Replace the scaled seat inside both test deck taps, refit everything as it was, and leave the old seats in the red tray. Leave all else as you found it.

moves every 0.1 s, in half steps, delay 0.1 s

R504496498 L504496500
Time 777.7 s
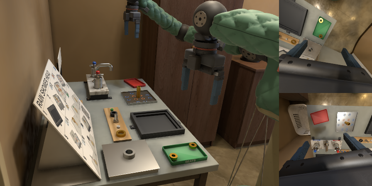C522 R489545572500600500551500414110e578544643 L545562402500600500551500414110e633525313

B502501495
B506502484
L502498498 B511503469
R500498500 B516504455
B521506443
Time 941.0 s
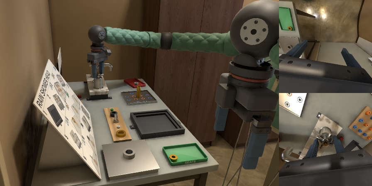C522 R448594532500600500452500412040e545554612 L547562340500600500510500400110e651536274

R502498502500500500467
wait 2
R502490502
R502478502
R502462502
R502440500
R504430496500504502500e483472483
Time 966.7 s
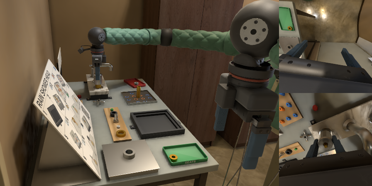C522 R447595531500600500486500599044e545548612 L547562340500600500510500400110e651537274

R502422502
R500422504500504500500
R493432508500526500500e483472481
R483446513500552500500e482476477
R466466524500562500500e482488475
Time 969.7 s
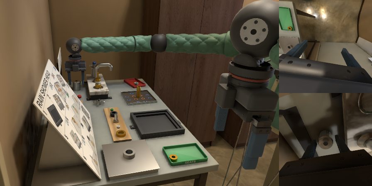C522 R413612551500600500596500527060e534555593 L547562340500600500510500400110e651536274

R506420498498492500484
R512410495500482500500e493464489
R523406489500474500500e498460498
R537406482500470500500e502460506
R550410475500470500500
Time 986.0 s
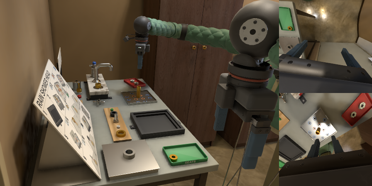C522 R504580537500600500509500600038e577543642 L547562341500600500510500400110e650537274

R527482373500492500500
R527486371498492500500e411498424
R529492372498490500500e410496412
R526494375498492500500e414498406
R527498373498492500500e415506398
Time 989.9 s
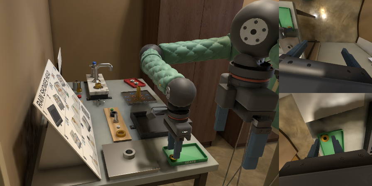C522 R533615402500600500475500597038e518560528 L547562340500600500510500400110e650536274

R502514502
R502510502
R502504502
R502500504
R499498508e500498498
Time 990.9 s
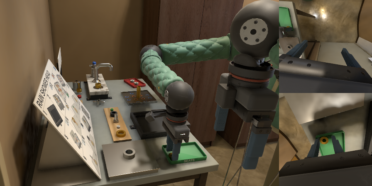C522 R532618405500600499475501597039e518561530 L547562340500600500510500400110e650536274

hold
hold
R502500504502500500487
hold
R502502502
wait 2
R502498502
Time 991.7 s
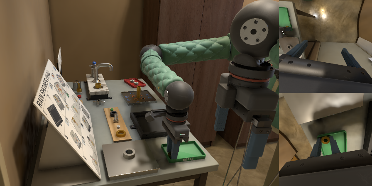C522 R532618405500600500475500597027e518561530 L547562340500600500510500400110e650536274

R502496504
R501496508
R501496512
R501496514
R501496512
R503498508
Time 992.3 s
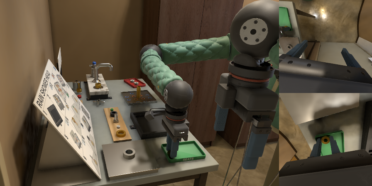C522 R532618407500600500475500597027e518561532 L547562340500600500510500400110e650536274

R504500502500500500510
R502500502
hold
hold
hold
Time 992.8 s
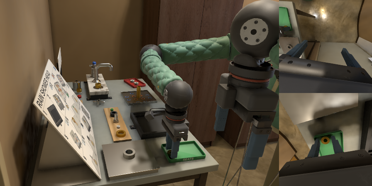C522 R532618408500600500475500597037e518561533 L547562340500600500510500400110e650536274

hold
R504502502
R504506502
hold
hold
R502496502500500502463
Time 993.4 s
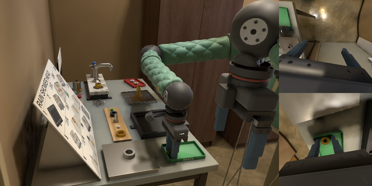C522 R532619408500600500475500597037e518562533 L547562340500600500510500400110e650536274

hold
hold
hold
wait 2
R502486500
R502470500
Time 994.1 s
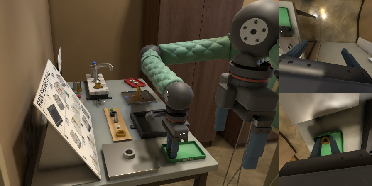C522 R532619408500600501475499597026e518562533 L547562340500600500510500400110e650536274

R502454502
R502442504
R502432502
R502428502
R495430512e496462502
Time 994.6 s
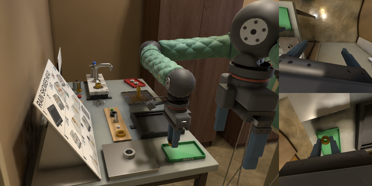C522 R532607408500600500475500597026e518555533 L547562340500600500510500400110e650536274

R486432523
R477442543500502500500
R464448560
R450458581500502498500
R441464596
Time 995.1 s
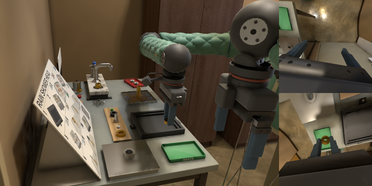C522 R526590416499600500476499597026e517546542 L547562340500600500510500400110e649536274

R433468608500502500500e518490597
R431474610e520488590
R428480611500502500500e526492592 Le494498502
R428486611500502500500
R428486611500502502500
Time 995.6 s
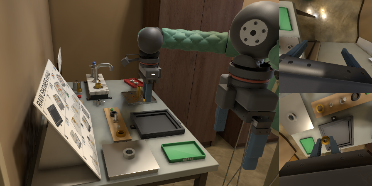C522 R508584444501600500477500597026e523543569 L547562340500600500510500400110e650537274

R430500612
R430500612500502500500e532506568
R431504610e530502562 Le488502501
R428506611e530504556
R428510613502502502500e529508550
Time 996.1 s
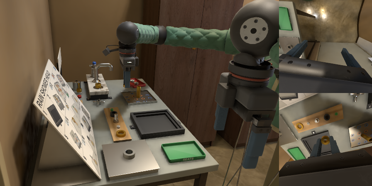C522 R487583474500600500479501598026e532543592 L547561341500600500510500400110e650535274

R431510610e527508544
R430516612500502500500e527512542
R431516610500502500500e520508529
R428518613e520512527
R433520606500502502500e515512519
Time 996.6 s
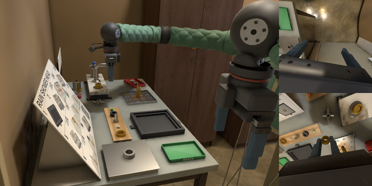C522 R466587505501600500480500598026e541544607 L547562340500600500510500400110e650536274

R437524600e511508515
R450526583500502502500
R462522562
R473524540502502500500
R486526525
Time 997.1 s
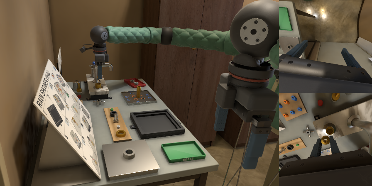C522 R450594529500600500482500598026e545546613 L547562340500600500510500400110e650537274

R495522514
R502518504
hold
R502502502
R502498502
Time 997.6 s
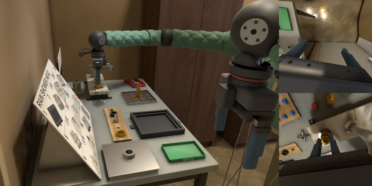C522 R448600532500600501483499598026e546549613 L547562340500600500510500400110e651536274

hold
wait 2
R502500502
R500502502
R500506502
R502506502
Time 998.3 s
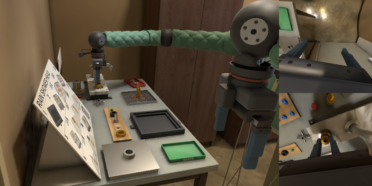C522 R448601532500600501483499598026e546549613 L547562340500600500510500400110e651536274

R502508502
R502508502
R502506502
R502504502
hold
R502504502
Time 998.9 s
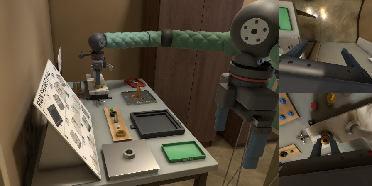C522 R448603532500600501483499598026e546550613 L547562340500600500510500400110e650536274

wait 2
R502508502
R502514502
R502520502
R502522502
hold
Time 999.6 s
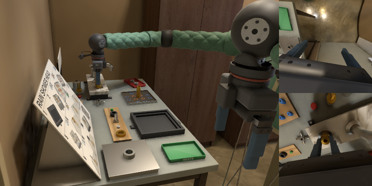C522 R448603532500600500483499598026e546551612 L548562340500600500510500400110e650536274

R502522502498500500500
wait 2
R502514502
R502506502
R502498502500500500500
R502494502
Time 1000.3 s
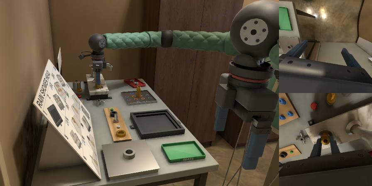C522 R448604532500600500483500599026e546551613 L547562340500600500510500400110e650537274

R502492502
hold
hold
hold
R502492502500500500516
hold
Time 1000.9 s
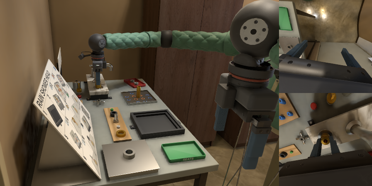C522 R448604532500600500483500599026e546551613 L547562340500600500510500400110e651537274

hold
hold
R502498502
R502488502e489494487
R500476502500502500500e489488487
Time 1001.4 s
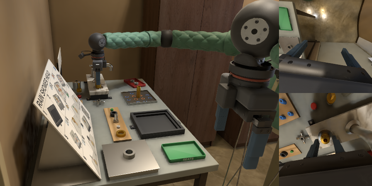C522 R448603532500600500483500599042e546551613 L547562340500600500510500400110e651536274

R494468504500516500500
R484468507500530500500
R463474512500534500500
R445482514500534500500
R429492517500536502500
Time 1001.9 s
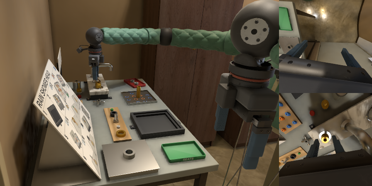C522 R443596533500600500501500600042e544547610 L547562340500600500510500400110e651536274

R420500521500536502500e456498437
R429510519500536500500e460500437
R441516516500536502500
R461524511500536502500
R479526509500532502500
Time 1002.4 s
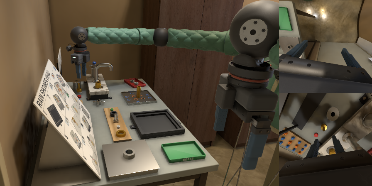C522 R425597537501600500532500595042e535547598 L547562340500600500510500400110e651536274

R492524505502520502500
R500518504
R502510502500500500500
hold
hold
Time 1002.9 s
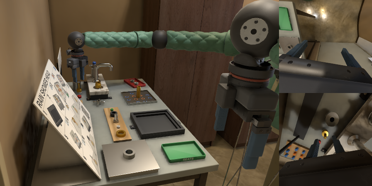C522 R420603538500600500549500587042e534550595 L547562340500600500510500400110e651536274

hold
hold
hold
R504498502
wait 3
R502506502
R500516502
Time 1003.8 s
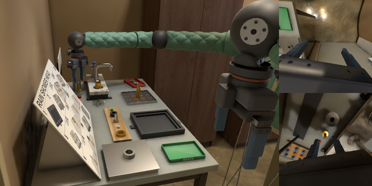C522 R420603538500600500549500587042e534550595 L547562340500600500510500400110e651536274

R500532502
R502544502
R502550502e493522482
R502548502
R504534502
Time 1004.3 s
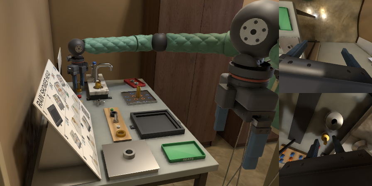C522 R420614538500600500549500587042e534554594 L547562340500600500510500400110e651536274

R504518502
R502504502
hold
R502498500
R502498500500500500460
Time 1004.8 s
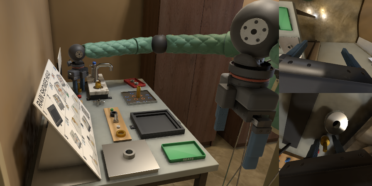C522 R420619538500600500549500587042e534556594 L547562340500600500510500400110e651536274

R502498502500500500460
R502498502500500500464
hold
R502496502
R502486502
R504474502
